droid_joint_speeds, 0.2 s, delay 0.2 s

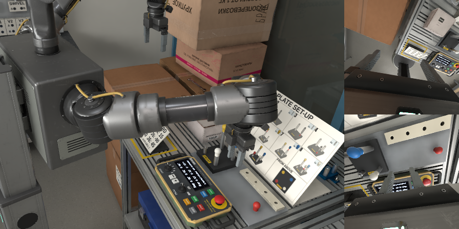R joints 106 40 -119 97 -70 10 -23, 539 -339 128, 0 0 -100, -20 -98 0, 42. L joints 130 18 -115 85 -84 38 151, 551 188 376, 0 0 -100, 0 -100 0, 110. Torso joints 714. Base. Camera -219 -889 862, 54 65 -53, 79 -61 6

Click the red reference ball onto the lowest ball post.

[-0.15, 0.35, -0.14, -0.29, 0.15, -0.06, -0.60, 0.62, 0.00, 0.00, 0.00, 0.00, 0.00, 0.00, 0.00, 0.00, 0.000, 0.000, 0.000, 0.00]
